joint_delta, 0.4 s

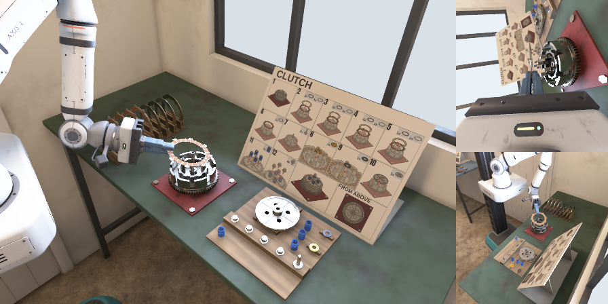R joints -30 58 142 -118 85 107, 471 13 128, 80 -55 -24, -21 13 -97, 2. Torso joints 590. Camera 188 -643 672, 45 64 -62, 82 -57 1

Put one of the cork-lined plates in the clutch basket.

R512530490491544514498
